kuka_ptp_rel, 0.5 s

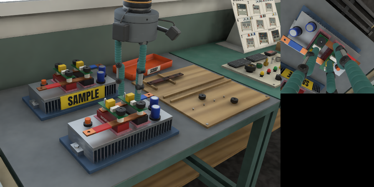R joints 24 35 33 99 -14 57 -64, 403 -391 159, 1 1 -100, 18 98 1, 41. Torso joints 802. Camera 829 139 494, -58 -68 -45, -78 63 6

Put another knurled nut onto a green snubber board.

PTP_REL {A1 1.16, A2 15.66, A3 -2.68, A4 9.84, A5 1.79, A6 -8.24, A7 2.01}
